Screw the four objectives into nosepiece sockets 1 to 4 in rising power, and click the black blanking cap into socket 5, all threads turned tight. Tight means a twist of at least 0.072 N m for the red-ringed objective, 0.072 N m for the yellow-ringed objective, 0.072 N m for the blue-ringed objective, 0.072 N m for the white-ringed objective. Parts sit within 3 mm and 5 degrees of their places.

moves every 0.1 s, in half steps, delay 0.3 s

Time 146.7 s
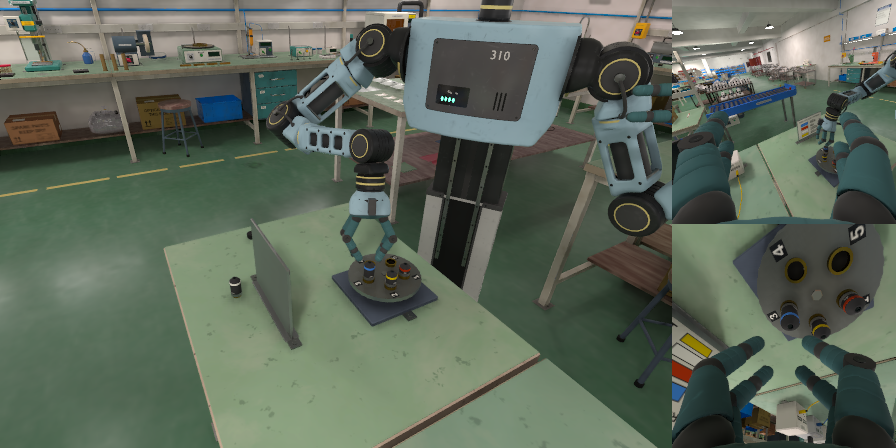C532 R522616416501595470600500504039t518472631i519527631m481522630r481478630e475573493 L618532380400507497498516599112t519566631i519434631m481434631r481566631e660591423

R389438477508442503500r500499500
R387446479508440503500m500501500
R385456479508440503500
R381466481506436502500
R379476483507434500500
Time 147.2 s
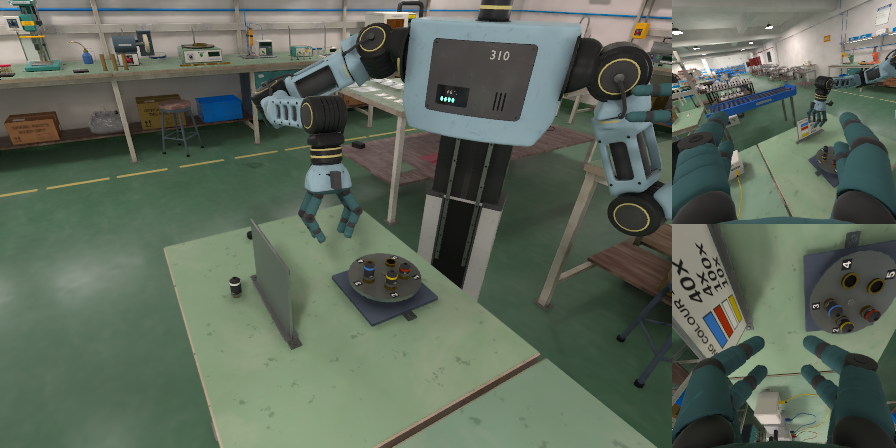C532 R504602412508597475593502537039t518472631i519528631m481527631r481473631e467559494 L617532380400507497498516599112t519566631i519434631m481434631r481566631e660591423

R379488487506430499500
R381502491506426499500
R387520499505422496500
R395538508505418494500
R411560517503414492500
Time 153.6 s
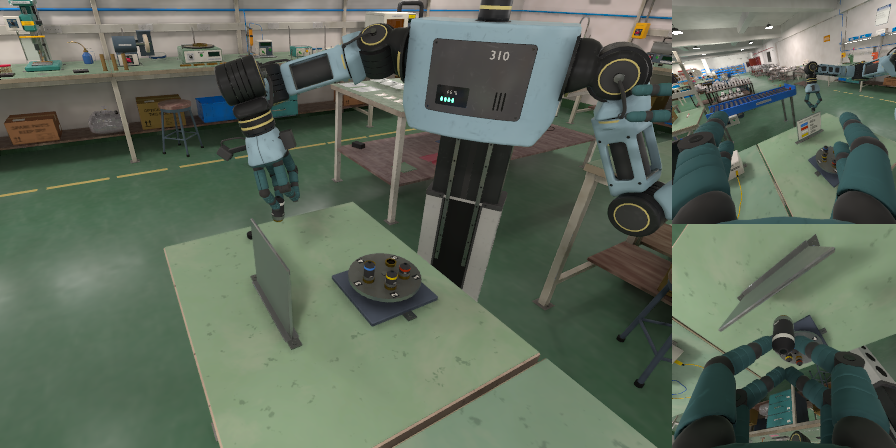C532 R485586417530595497509500600018t518482631i519517631m481507627r481495627e463550493 L617532380400507497498516599112t519566631i519434631m481434631r481566631e660591423

R610574544499510494500
R607580542499510494500
R601584540498508496500
R587580534500508497500
R572572528500506497500
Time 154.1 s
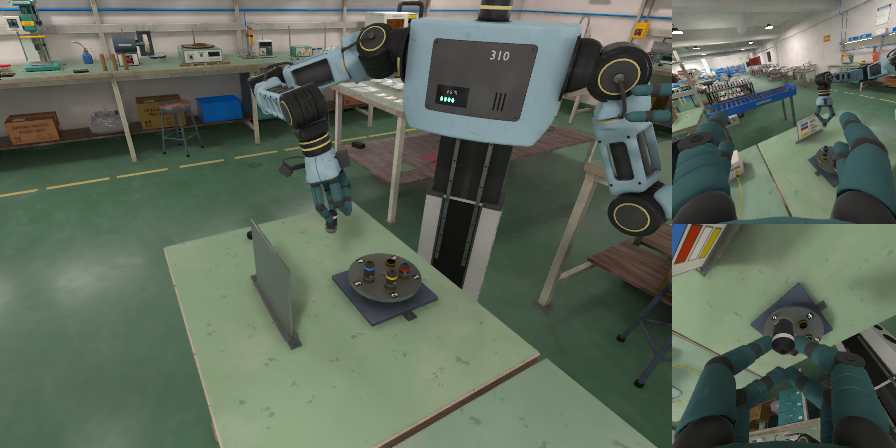C532 R510599426532594494520500598018t518482631i519517631m481507627r481495627e465554500 L617532380400507497498516599112t519566631i519434631m481434631r481566631e660591423

R553560520
R533548513
R517532508
R506520505
hold
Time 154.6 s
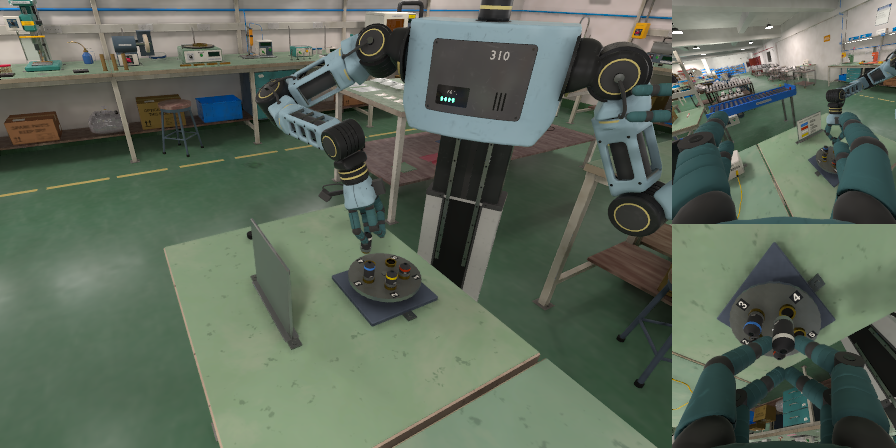C532 R528617433534594492525499597018t518482631i519517631m481507627r481495627e469563502 L617532380400507497498516599112t519566631i519434631m481434631r481566631e660591423

hold
hold
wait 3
R500508500
R500516500498502499500
R500520500
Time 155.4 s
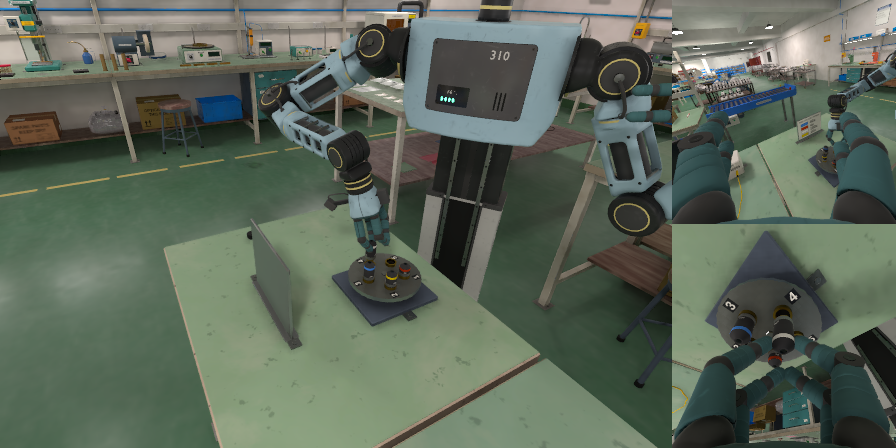C532 R530621433534594492525499597018t518482631i519517631m481507627r481495627e470565502 L617532380400507497498516599112t519566631i519434631m481434631r481566631e660591423

R500516503
R500510503
R500508503
R500504500500506500500
R500502500500516500500
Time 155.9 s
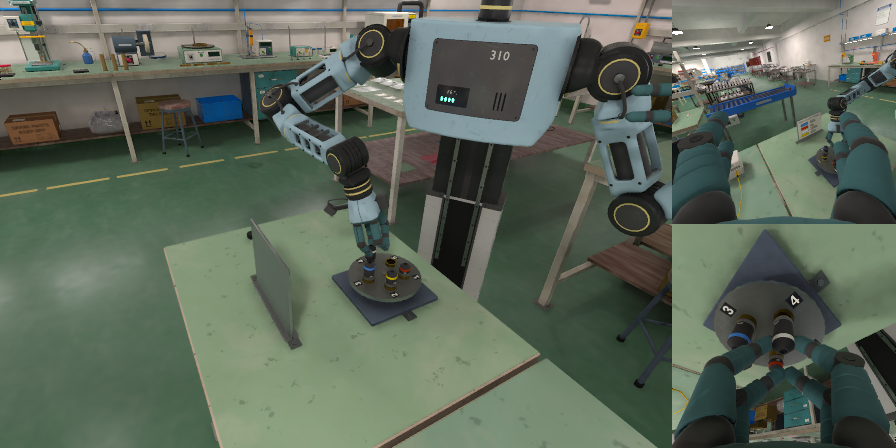C532 R530625433535593491526500597018t518482631i519517631m481507627r481495627e471565502 L617532380400507497498516599112t519566631i519434631m481434631r481566631e660591423

R498500499500528500500
R498500499500538500500
R500500497500540500500
R498500499500538500500
R498500499500528500500
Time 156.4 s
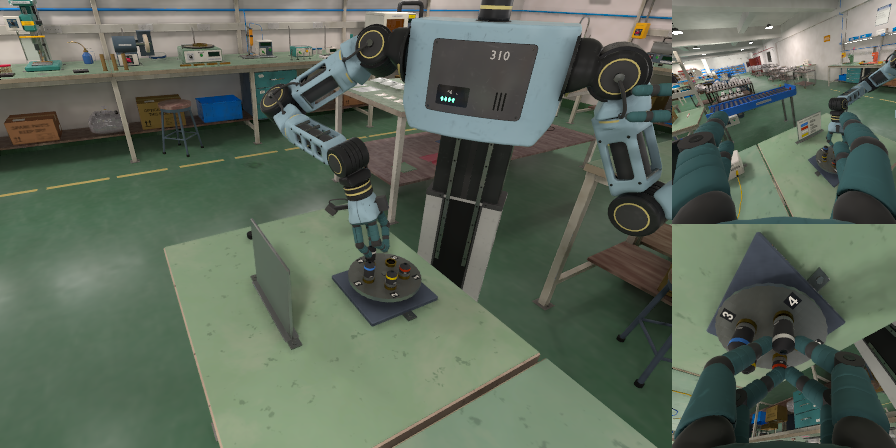C532 R530625433533593487536500593018t518483631i519517631m481507627r481495627e471566503 L618532380400507497498516599112t519566631i519434631m481434631r481566631e660591423

R498500499498518499500
hold
hold
hold
Rt500508497i500487495m500496498r500504498
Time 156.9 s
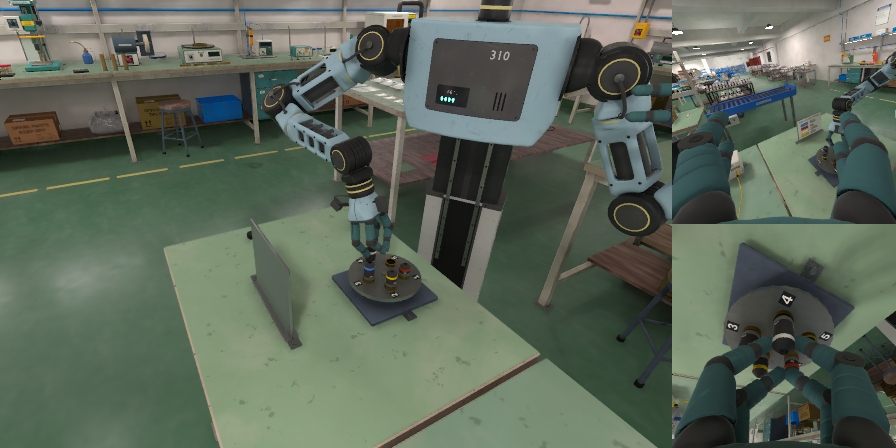C532 R530625432530593480557499582018t518483631i519517631m481507627r481495627e472566506 L617532380400507497498516599112t519566631i519434631m481434631r481566631e660591423

R502502501500494500500t500503499i500495498m500499499r500501499
R502500504500480500500t500499500i500501500m500501500r500499500
R504498505500460500500t500497500i500503500m500503500r500497500
R504496508500434500500t500495500i500505500m500505500r500495500
R504494511499410502500t500492500i500508500m500512502r500486502
R502492514499390502500t500494500i500505500m500513503r500485503
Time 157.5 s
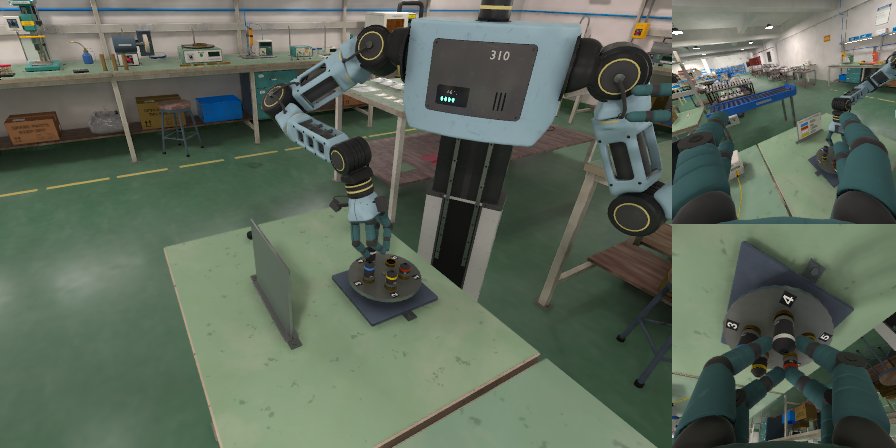C532 R530625432531593482551500586021t518482631i519519631m481508627r481494627e471566506 L617532380400507497498516599112t519566631i519434631m481434631r481566631e660591423

R501494516500378503500t500497500m500511503r500487503
R499494514502372501500m500507502r500492502
R496498515500370500500t500501500m500504501
R492498514500370500500
R490500513500372500500
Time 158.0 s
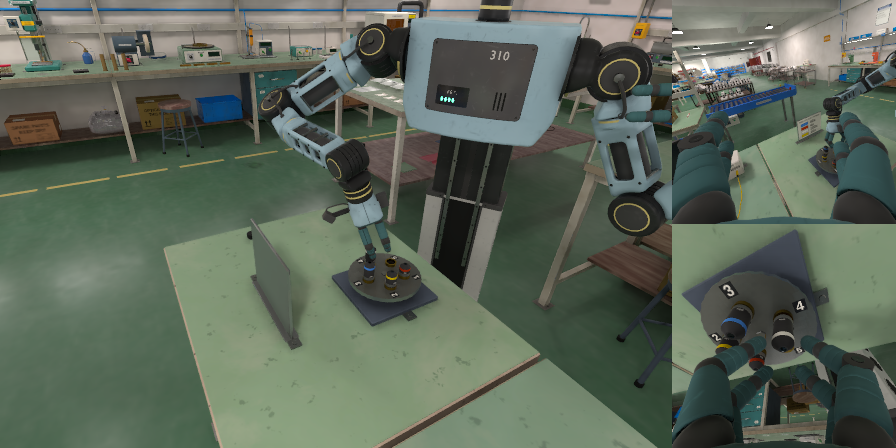C532 R530624435534594508479500598035t518474631i519525631m481521630r481479630e471567497 L617532380400507497498516599112t519566631i519434631m481434631r481566631e660591423

R488498509500372500500
R488498506500372500500m500501500r500499500
R488498503500372500500e505478431
R486500502500372500500e501466433
R486500499499370502500e498452433
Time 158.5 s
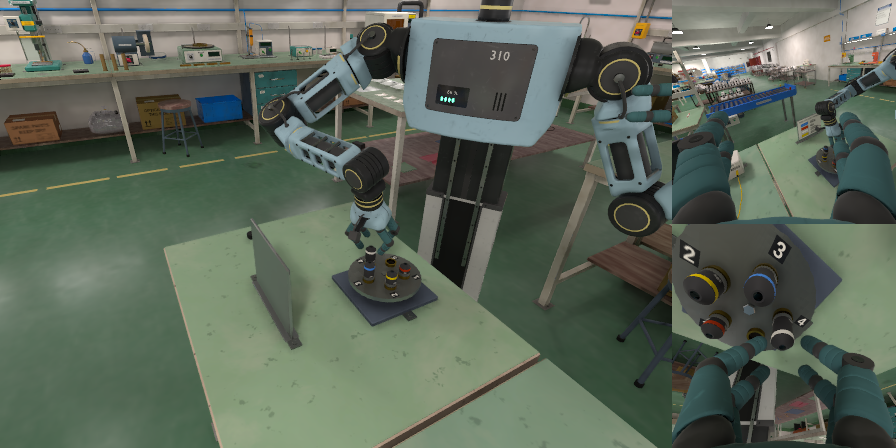C532 R528624438515594531410500544034t518475631i519525631m481524631r481476631e474568481 L617532380400507497498516599112t519566631i519434631m481434631r481566631e660591423

R485500496500370500500e500458444
R489498494500372500500
R490498493500372500500
R492498491500372500500
R495500491500372500500
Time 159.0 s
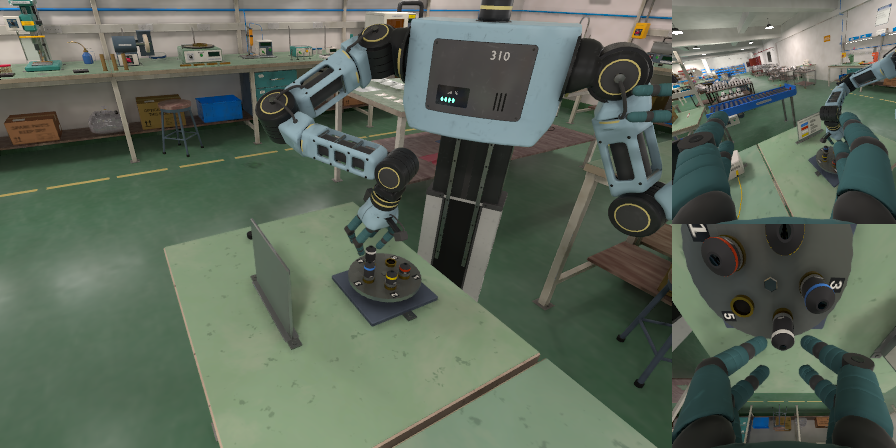C532 R524624437479594528420499440034t518475631i519525631m481525631r481475631e474561467 L618532380400507497498516599112t519566631i519434631m481434631r481566631e660591423

R499500489500372500500
R500498487500372500500
R501498488500372500500
R505498491500376500500
R508500493500390500500
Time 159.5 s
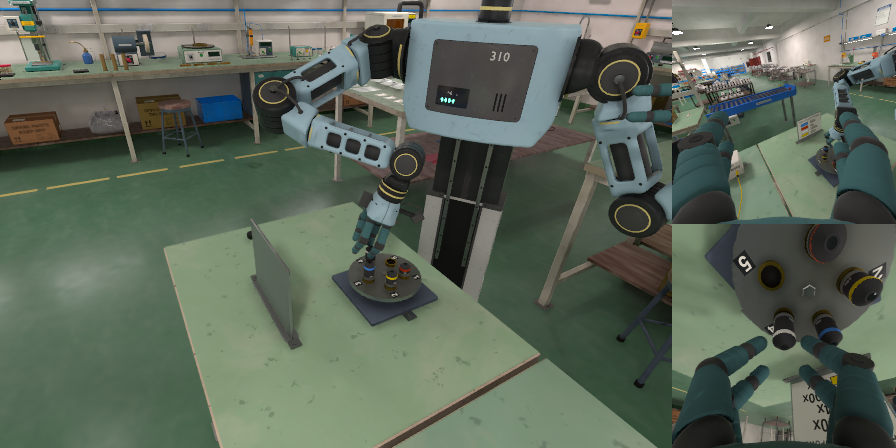C532 R523624434465594497506499400034t518475631i519525631m481525631r481475631e473554462 L618532380400507497498516599112t519566631i519434631m481434631r481566631e660591422

R506498495500410500500
R504498498502438501500
R503498500500462500500
R502500501500482500500
R502500501
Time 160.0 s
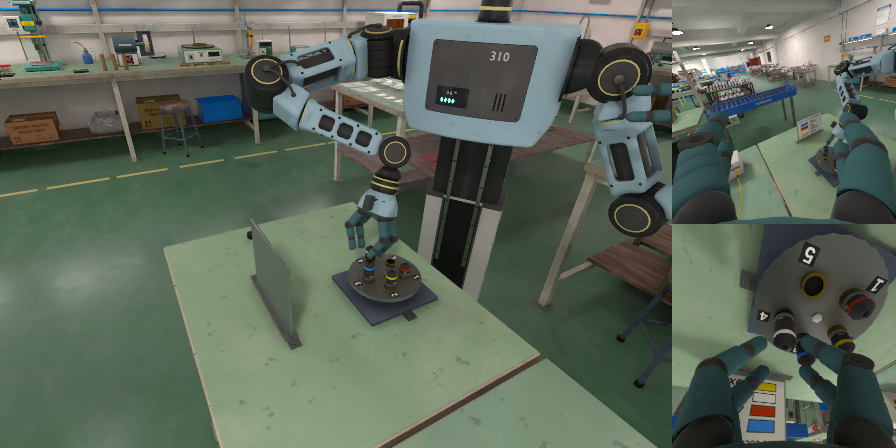C532 R524624431479594472579499438034t518475631i519525631m481525631r481475631e468544465 L618532380400507497498516599112t519566631i519434631m481434631r481566631e660591422

hold
hold
hold
R502504504t500511500i500489500m500489500r500511500
R504506505500504500500t500503499i500495499m500496499r500504499
R502506504500510500500t500503500i500496500m500497500r500503500
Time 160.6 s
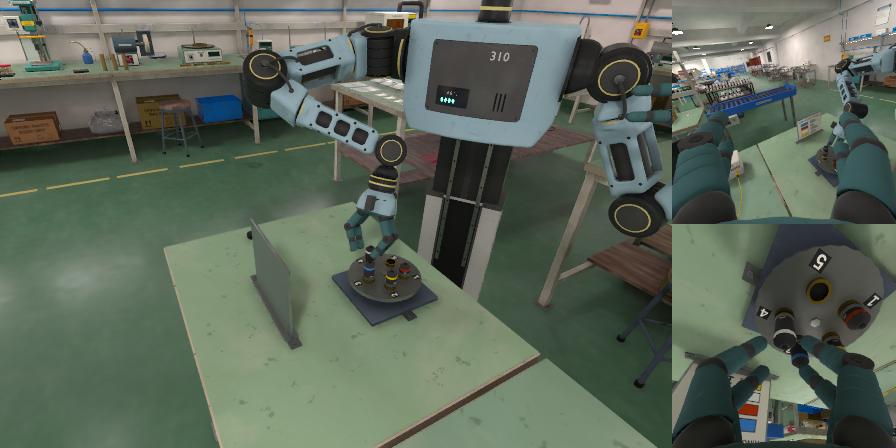C532 R524624431482594470585500448034t518475631i519525631m481525631r481475631e467542466 L618532380400507497498516599112t519566631i519434631m481434631r481566631e660591422

R500502503500518500500t500504500m500496500r500504500
R496502505500538500500t500503501m500497501r500503501
R495500506500562500500t500504500m500496500
R495500509500594500500t500501500m500499500
R496500512500616500500t500505498i500493498m500495498r500505498
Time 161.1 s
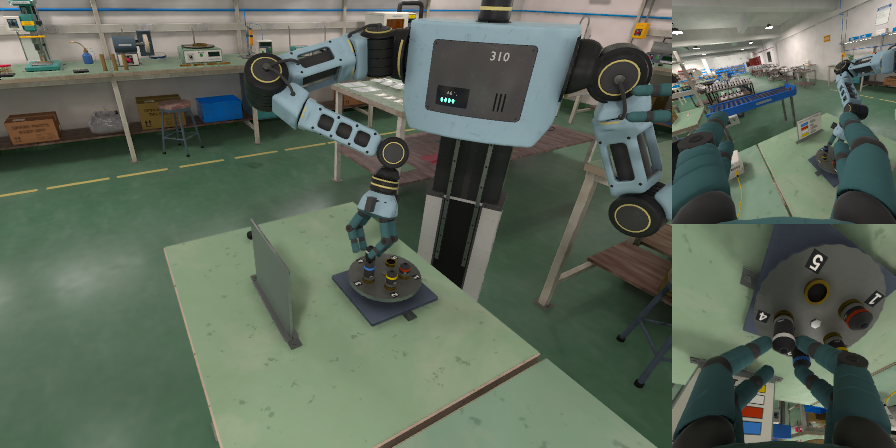C532 R525625431480594472581500442022t518482631i519520631m481519631r481482631e468543465 L618532380400507497498516599112t519566631i519434631m481434631r481566631e660591422

R496500515500630500500t500509497i500486496m500489496r500511496e526558492
R498500516500634500500t500511496i500483494m500485494r500515494
R499500517500636500500m500489495
R502500517499636502500t500512496i500483494m500492497
R505498516499636502500m500495498
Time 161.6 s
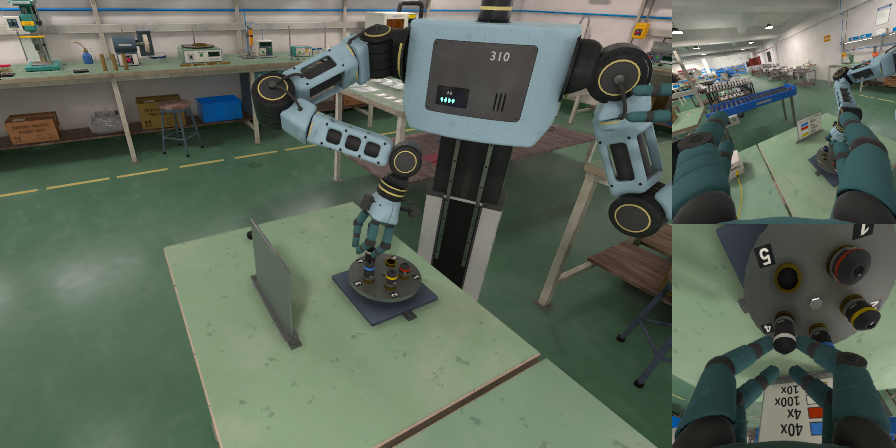C532 R523625434466594495516500401019t518483631i519519631m481511629r481489629e472552462 L618532380400507497498516599112t519566631i519434631m481434631r481566631e660591422

R509500515499634502500
R510500513500634500500
R511500511500634500500
R511500509500636500500
R514500505499636502500
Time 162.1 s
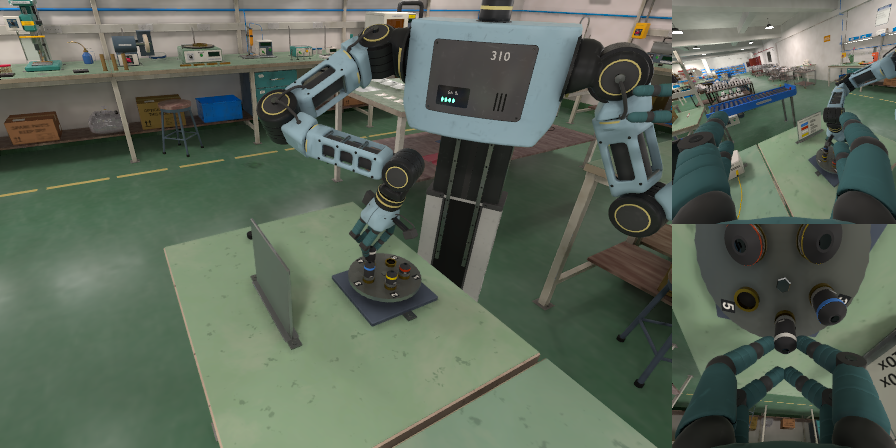C532 R525625437478594527423500437018t518484631i519519631m481506627r481494627e475561465 L618532380400507497498516599112t519566631i519434631m481434631r481566631e660591423

R513500503499636502500
R512500501500634500500
R511500499498634499500
R510500497498636499500
R509500495500636500500
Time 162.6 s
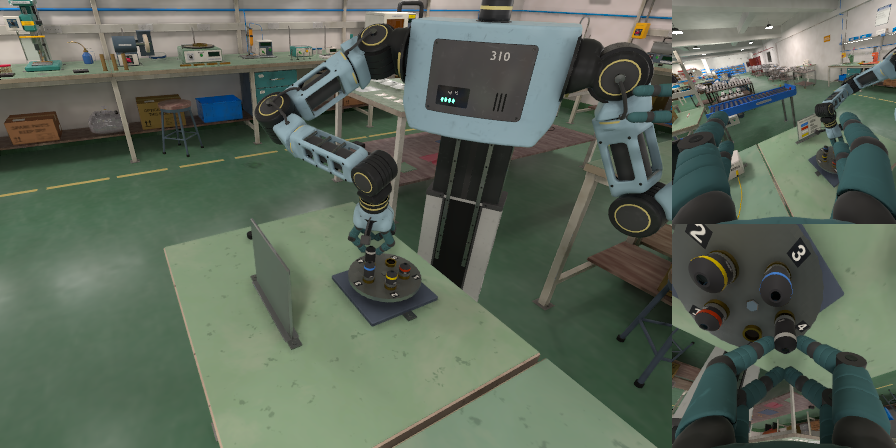C532 R529625437512594533406499535018t518484631i519519631m481506627r481494627e473564476 L618532380400507497498516599112t519566631i519434631m481434631r481566631e660591423

R506500492500636500500
R505500491500636500500
R502500491498636499500
R499498492498636499500
R496498492498634499500
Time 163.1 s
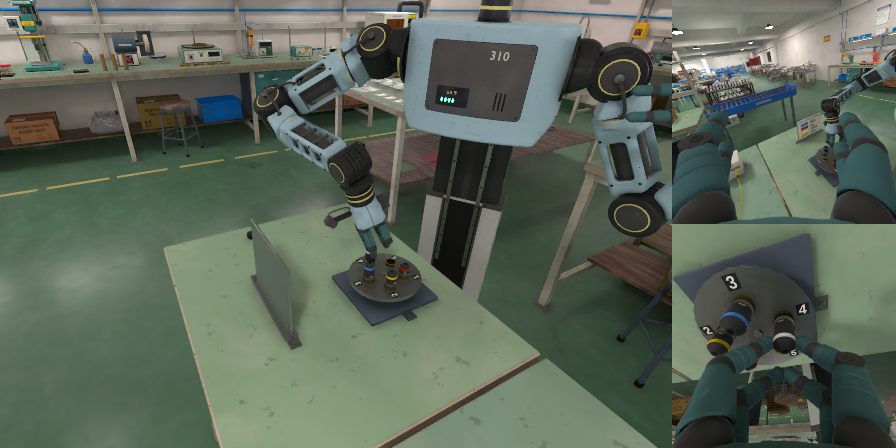C532 R531625434534594507483499599018t518483631i519518631m481506627r481494627e469563492 L617532380400507497498516599112t519566631i519434631m481434631r481566631e660591423

R495498494498634499500
R494498495498628499500
R497498498498590499500
R500498500497546500500
hold
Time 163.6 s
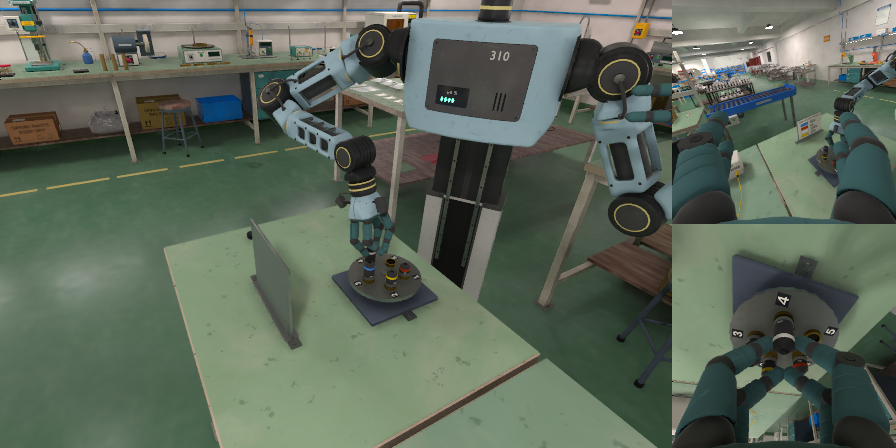C532 R529625431523594475576499565018t518483631i519518631m481506627r481494627e469563504 L617532380400507497498516599112t519566631i519434631m481434631r481566631e660591423

hold
hold
Rt500509497i500488496m500496499r500504499
R503498502500492500500t500503499i500496499m500499500r500501500
R508496503500468500500t500499500i500501500m500501500r500499500
R509494505500440500500t500497500i500503500m500503500r500497500
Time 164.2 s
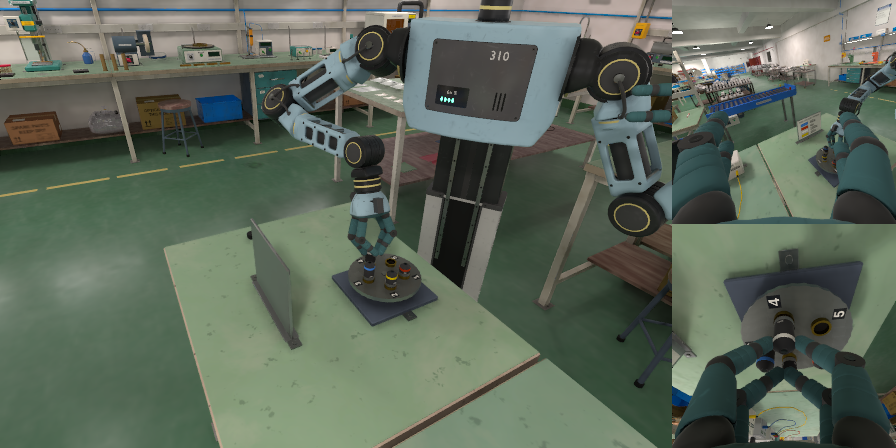C532 R528625431514594468592500539018t518483631i519518631m481506627r481494627e472566506 L617532380400507497498516599112t519566631i519434631m481434631r481566631e660591423

R511494509500408500500t500496500i500505500m500505500r500495500
R510492510498384499500t500496500m500510502r500490502
R507494513498368499500i500502500m500511503r500489503
R505494514498364499500t501499500m500510503
R503496515500362500500t501501500r500494502
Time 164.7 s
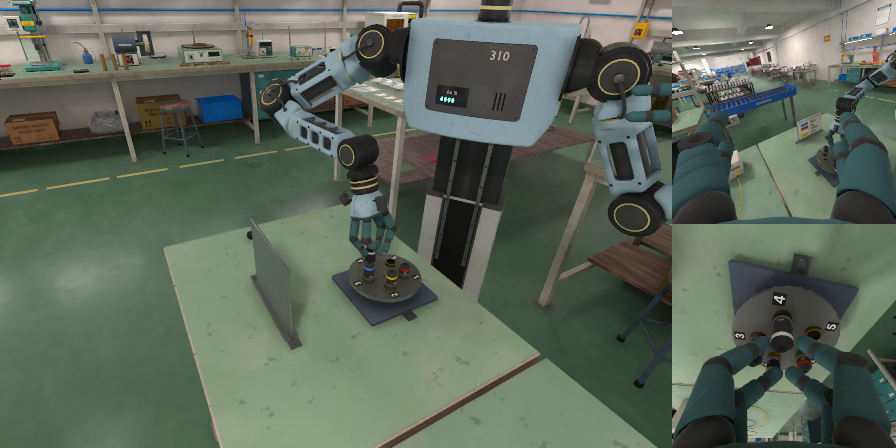C532 R530625432525594477570500572026t518478631i519521631m481510628r481490628e470564505 L617532380400507497498516599112t519566631i519434631m481434631r481566631e660591423

R501498516500362500500m500504501r500496501e502508428
R498498516500362500500
R495498516500362500500
R492498514500362500500
R489498511500362500500
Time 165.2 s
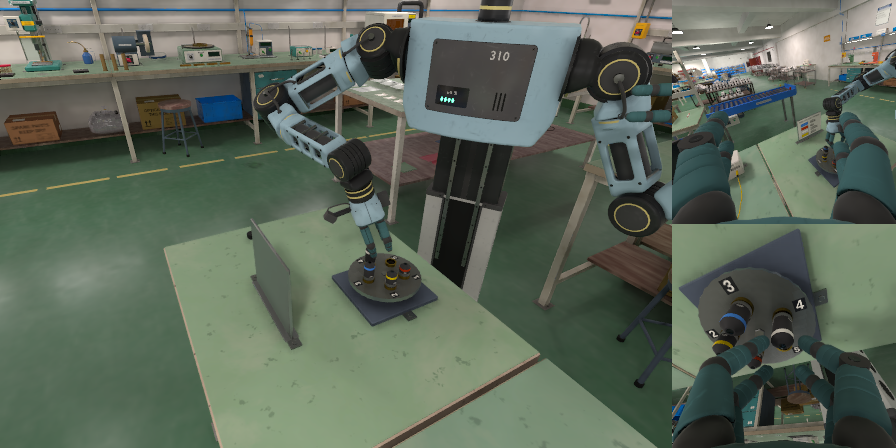C532 R531624435533594509473500596029t519478632i519522631m481521631r481479631e469563494 L617532380400507497498516599112t519566631i519434631m481434631r481566631e660591423

R487500507500362500500
R486500505500362500500
R486500502500362500500
R487498500500362500500e512478441
R487498497500362500500e507462442
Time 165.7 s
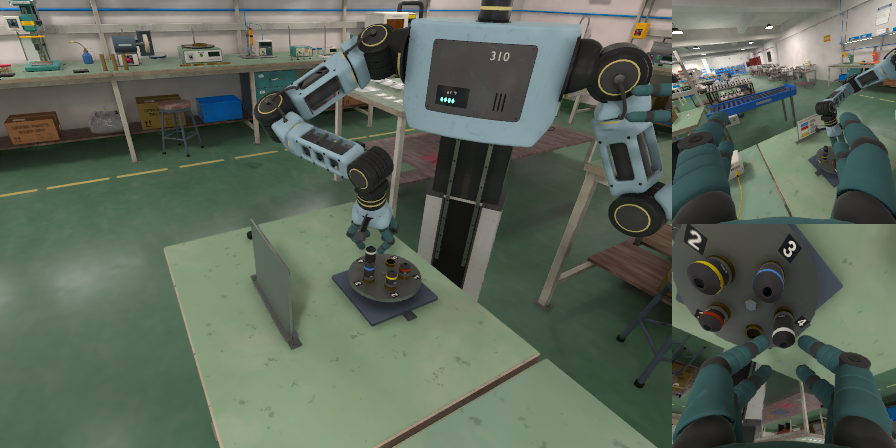C532 R528624438508594534403500524029t519478632i519522631m481521631r481478631e472564478 L617532380400507497498516599112t519566631i519434631m481434631r481566631e660591423

R486498495500364500500e503458450
R489500491500364500500
R492500491500364500500
R496500489500364500500
R497500488500364500500
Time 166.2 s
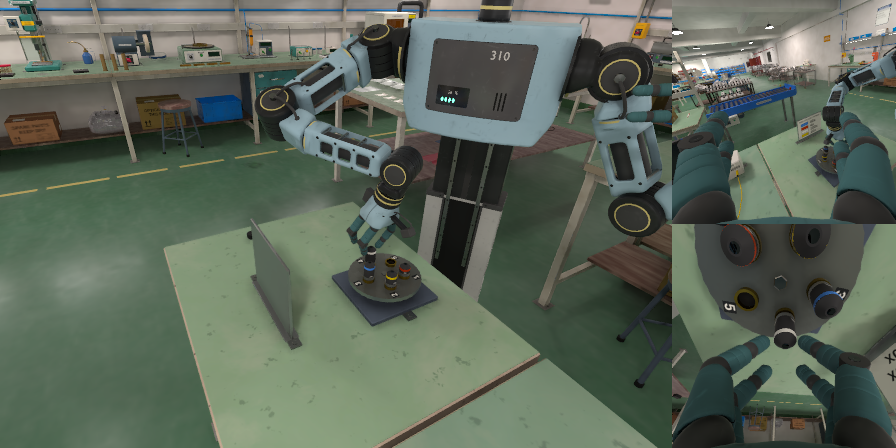C532 R524624437475594524432500427029t519478632i519522631m481521631r481478631e474559465 L618532380400507497498516599112t519566631i519434631m481434631r481566631e660591423

R501502488500364500500
R504502488500362500500
R507504490500362500500
R509504492500370500500
R508504496500410500500
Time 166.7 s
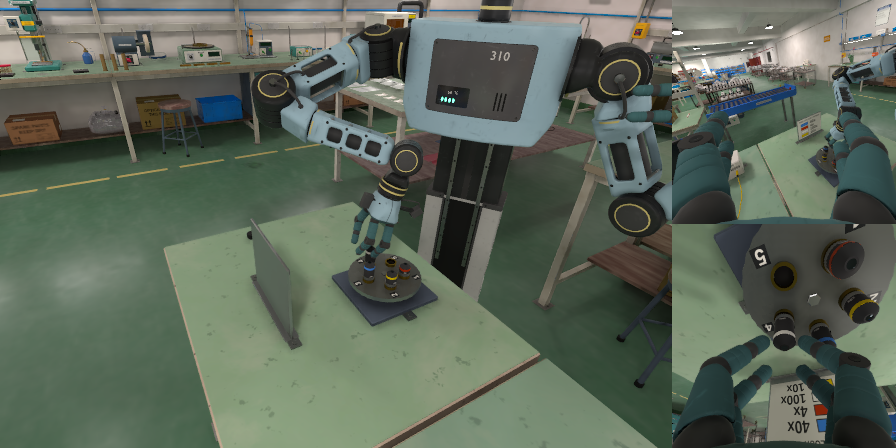C532 R523624433467594489530500405029t519478632i519522631m481521631r481478631e473550461 L618532380400507497498516599112t519566631i519434631m481434631r481566631e660591423

R503500500
hold
hold
R500500503500500500500
hold
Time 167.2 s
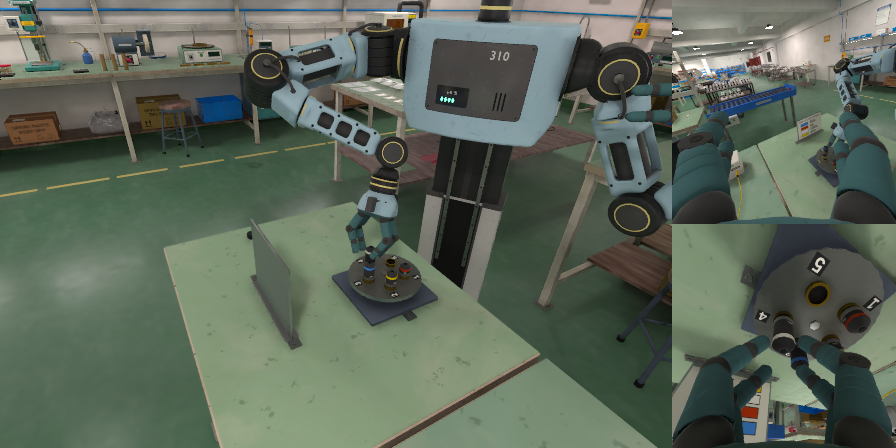C532 R525625431482594470585500448029t519478632i519522631m481521631r481478631e468541464 L617532380400507497498516599112t519566631i519434631m481434631r481566631e660591423

R500500503
R499500502500502500500t500506500i500494500m500495500r500505500
R499500502500508500500
R498500503500520500500t500506500r500505500
R495500506500560500500t500501499i500499500m500495500r500505500
R493500510500602500500t500505498i500493497m500495498r500505498
R493500512500630500500t500509497i500486495m500490496r500510496
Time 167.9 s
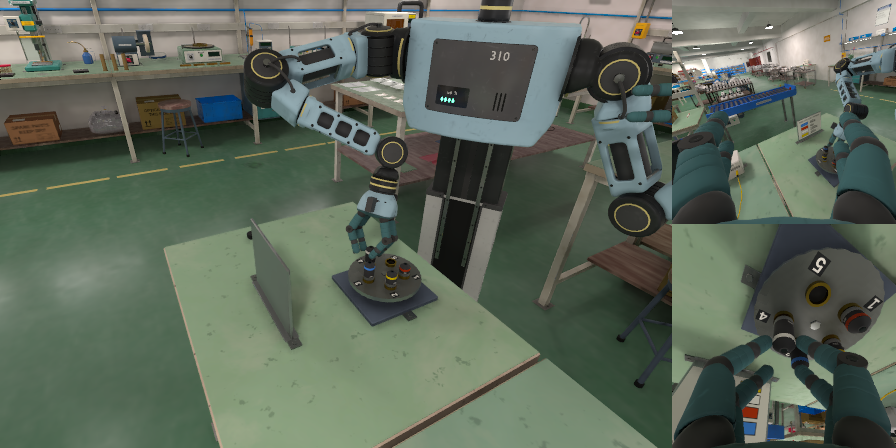C532 R525625431482594470585500447022t519481632i519519631m481519631r481481631e468541465 L618532380400507497498516599112t519566631i519434631m481434631r481566631e660591423

R495500516500640500500t500512496i500481493m500487494r500514494
R497498518500642500500i500482493r500511495
R501498518499642502500t500512496i500482493
R504498518499642502500m500495498
R507500518499642502500
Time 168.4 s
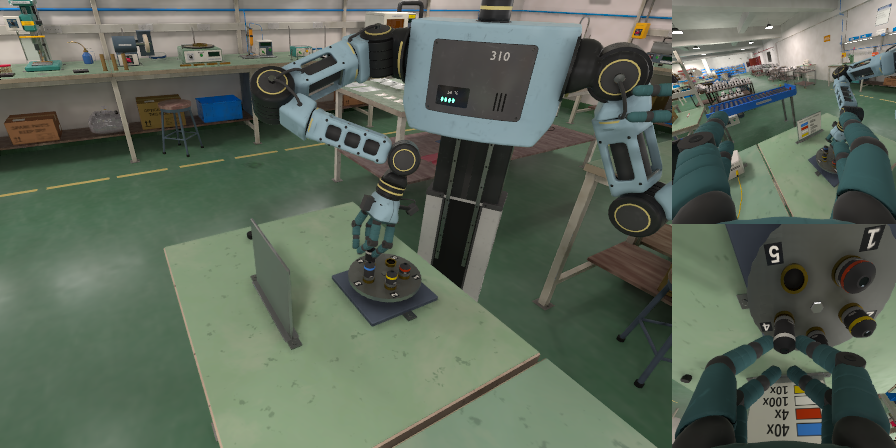C532 R523625433468594487538500408019t519483631i519518631m481511629r481489629e472550461 L618532380400507497498516599112t519566631i519434631m481434631r481566631e660591423

R509500515500642500500
R510500513500642500500
R513500510500642500500
R514500508500642500500
R514498505500642500500
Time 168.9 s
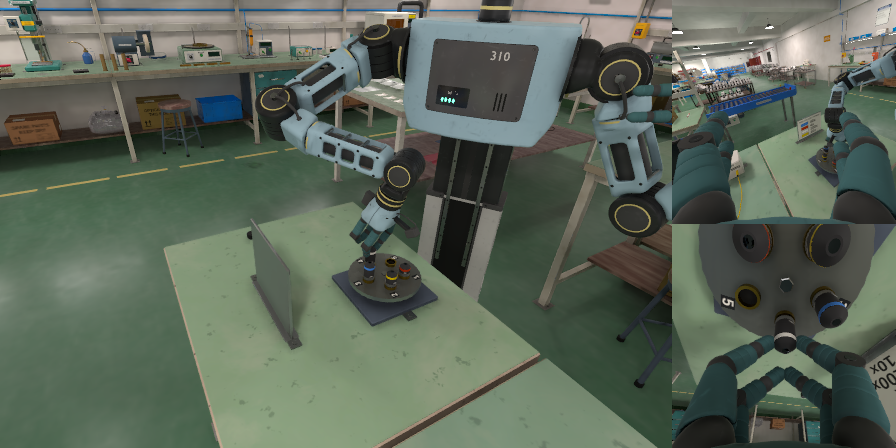C532 R524625437473594522435500424018t519484631i519518631m481506627r481494627e475559464 L618532380400507497498516599112t519566631i519434631m481434631r481566631e660591423

R513500503500642500500
R513500500499642502500
R512500497499642502500
R509500495500642500500
R508498493498644499500
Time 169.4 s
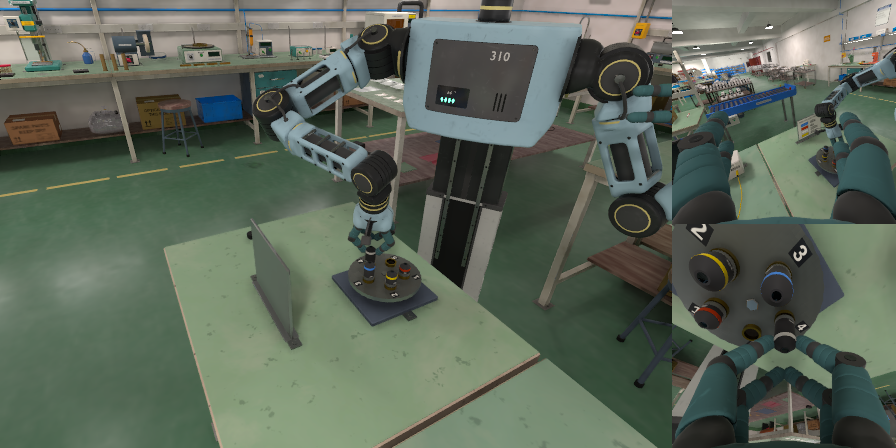C532 R528625437512594533406500534018t519484631i519518631m481506627r481494627e471562476 L618532380400507497498516599112t519566631i519434631m481434631r481566631e660591423

R505498491498644499500
R503498490498644499500
R500498490498642499500
R497500490500642500500
R495498494500642500500
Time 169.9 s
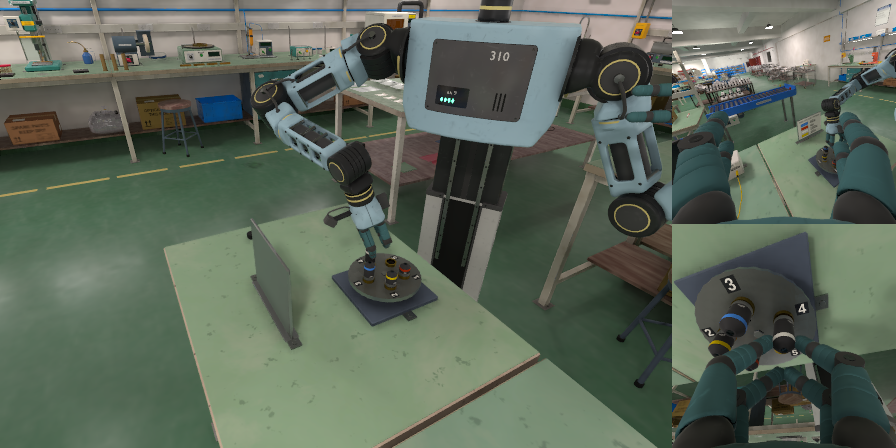C532 R531625434534594505487499599018t519483631i519517631m481506627r481494627e468561493 L617532380400507497498516599112t519566631i519434631m481434631r481566631e660591423

R494498495498634499500
R495498496496594499500
R498498499497548500500
hold
hold
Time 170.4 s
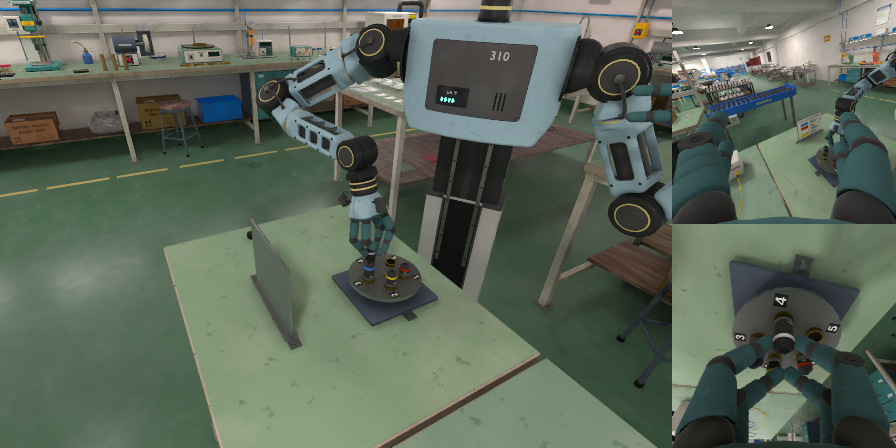C532 R529625431520594473582499558018t519483631i519517631m481506627r481494627e469562504 L617532380400507497498516599112t519566631i519434631m481434631r481566631e660591423

hold
R503498502498498499500t500509497i500487496m500497499r500504499
R503496502498492499500t500503499i500496499m500499500r500501500
R506496505498470499500t500499500i500501500m500501500r500499500
R508496506500442500500t500497500i500503500m500503500r500497500
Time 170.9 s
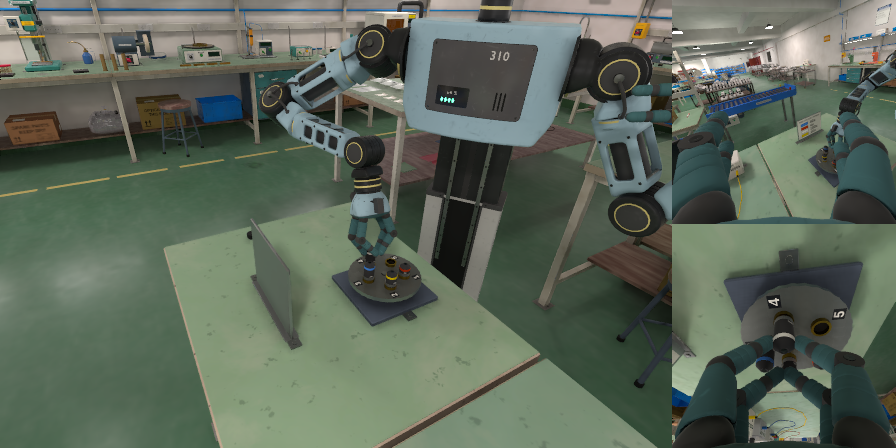C532 R528625431513594469592500539018t519483631i519517631m481506627r481494627e470564504 L617532380400507497498516599112t519566631i519434631m481434631r481566631e660591423

R511494509500408500500t500496500i500505500m500505500r500495500
R510492510500384500500t500496499m500510502r500490502
R509492512500370500500i500502500m500510503r500489503
R505494514500364500500t500500499m500509503r500491503
R503496515500362500500m500506502r500494502
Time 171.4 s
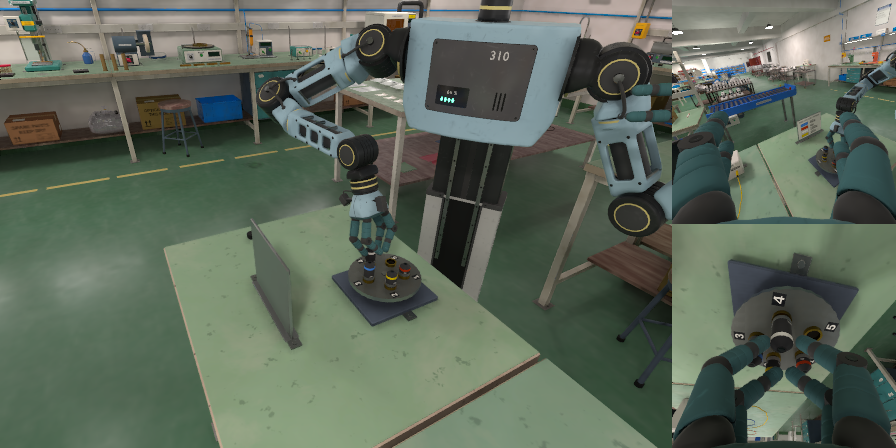C532 R530625432525594476570500572026t519478632i519521631m481510627r481490628e469562504 L617532380400507497498516599112t519566631i519434631m481434631r481566631e660591423

R501498516498362499500m500504501r500496501e503506431
R498498516500362500500
R493498515500362500500
R492498514500362500500m500501500
R489500511500362500500
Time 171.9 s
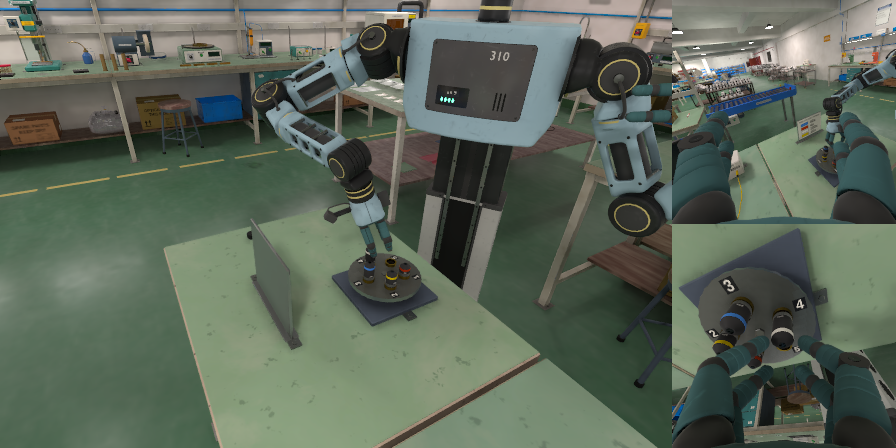C532 R531624435533594509473500596029t519477631i519522631m481520631r481479631e468561493 L617532380400507497498516599112t519566631i519434631m481434631r481566631e660591423

R488500509500362500500
R485500506500362500500
R486498502500362500500
R486498499500362500500
R488498496500362500500
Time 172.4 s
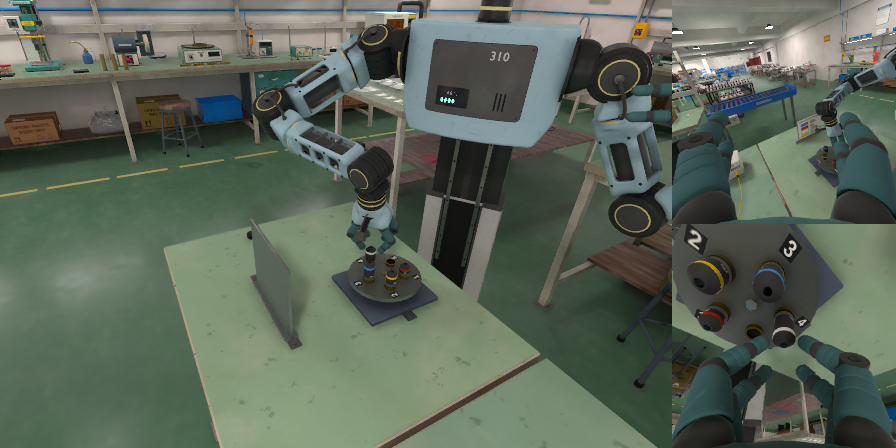C532 R528624438508594534403500524029t519478631i519522631m481521631r481479631e471562476 L617532380400507497498516599112t519566631i519434631m481434631r481566631e660591422

R486500495500364500500
R490500493500364500500
R492498491499364502500
R494498488499362502500
R497500488500362500500
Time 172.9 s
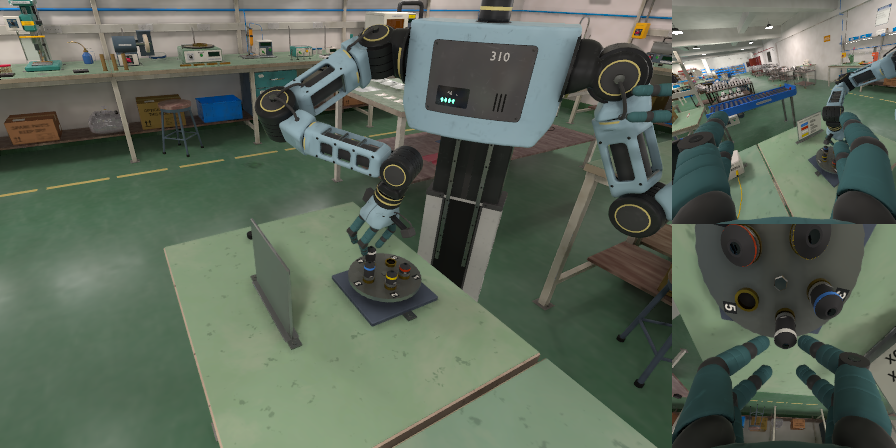C532 R524624437475594524432500427029t519478631i519522631m481522631r481479631e474560465 L618532380400507497498516599112t519566631i519434631m481434631r481566631e660591422

R501502488500364500500
R504504488500364500500
R507504490500364500500
R509504492502370501500
R508502496502410501500
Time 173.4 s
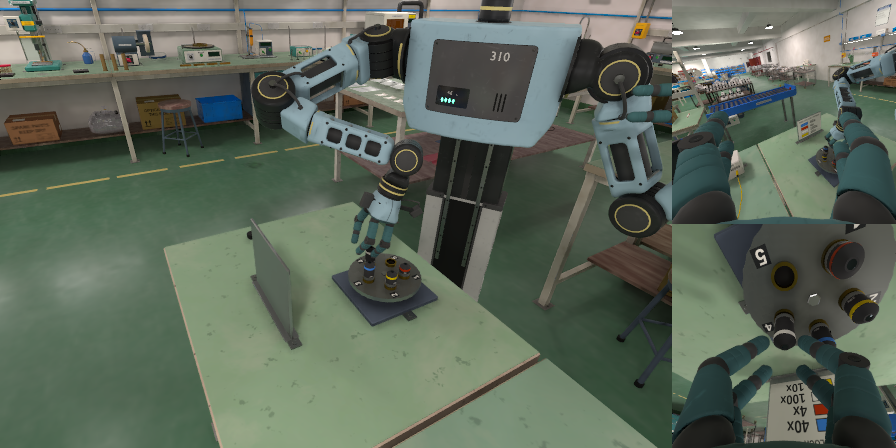C532 R523624433467594489530499405029t519478631i519522631m481522631r481479631e472551462 L618532380400507497498516599112t519566631i519434631m481434631r481566631e660591422

R504502498500454500500
hold
R499500502
hold
R500498503500502500500t500504500i500494499m500496500r500504500
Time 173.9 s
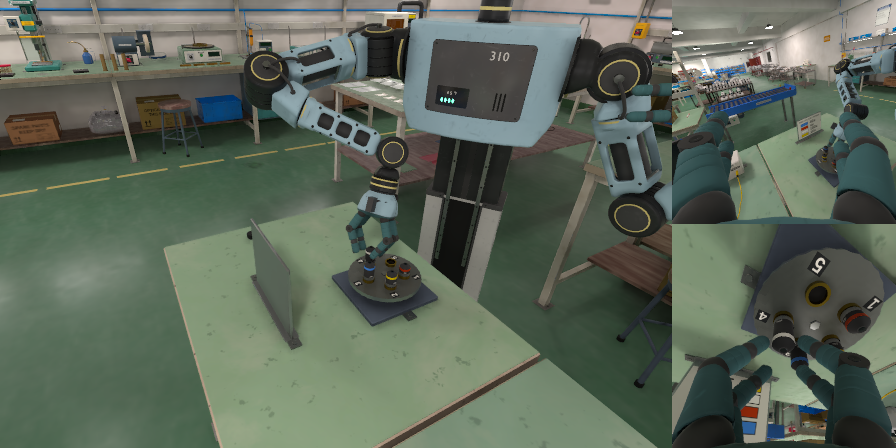C532 R525625431482594470586500448029t519478631i519522631m481522631r481479631e468542465 L617532380400507497498516599112t519566631i519434631m481434631r481566631e660591422

R500500503500508500500
R499500504500522500500r500504500
R495500506500560500500t500504500i500498500m500496500r500504500
R493500510500602500500t500499500i500501500m500496500r500504500
R492500514500630500500t500501500i500496499m500497499r500503499
R493500515500640500500t500505498i500489496m500492497r500508497
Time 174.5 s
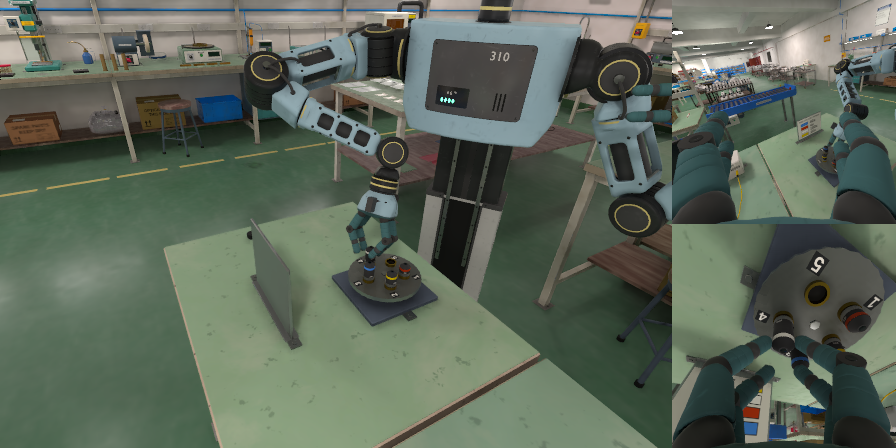C532 R525625431481594471583500444022t519481631i519518631m481518631r481482631e468542465 L618532380400507497498516599112t519566631i519434631m481434631r481566631e660591422

R497500518500642500500t500510497i500483494m500488495r500513495
R498500519500642500500i500483494m500488495r500512495
R503500520500642500500t500510497i500483494m500491496r500509496
R505498519499642502500i500482494m500494498
R508500516499642502500i500482493
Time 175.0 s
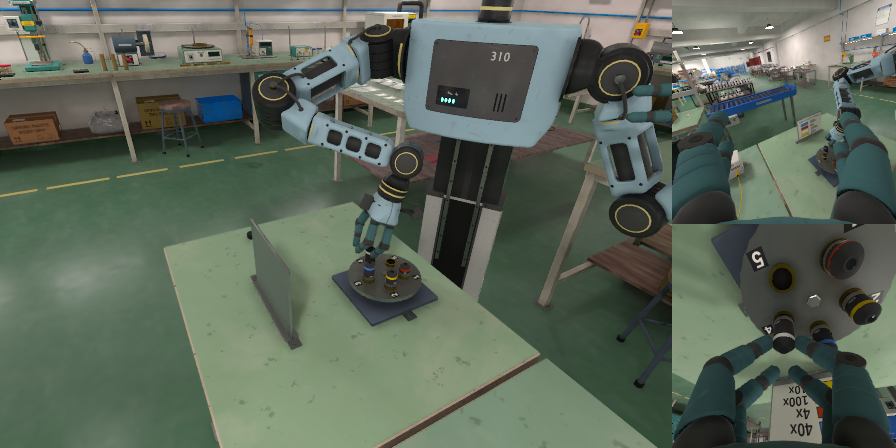C532 R523625434466594498506500400019t519482630i519518631m481510628r481490629e473553461 L618532380400507497498516599112t519566631i519434631m481434631r481566631e660591422

R510500513500642500500
R511500511500642500500
R513500510500642500500
R515500507500642500500
R515500504500642500500
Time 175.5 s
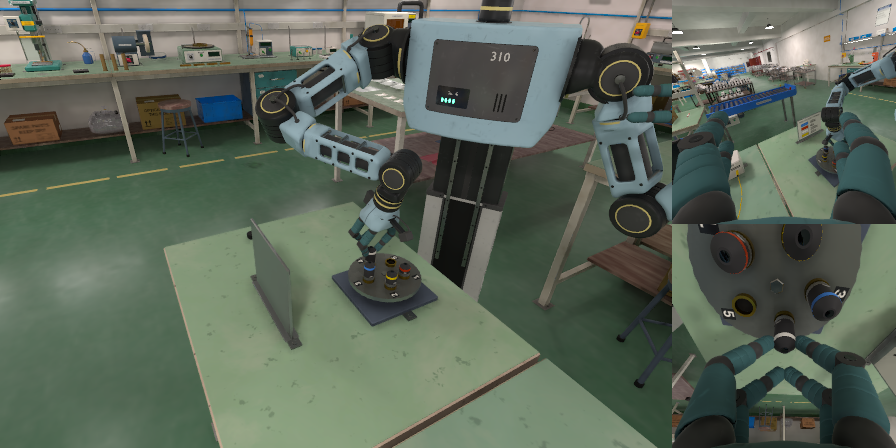C532 R525625437482594530414500449018t519484630i519518631m481506627r481494627e474561466 L618532380400507497498516599112t519566631i519434631m481434631r481566631e660591422

R514500501500642500500
R514500498498642499500
R512500494498644499500
R510500493498644499500
R507500490500642500500
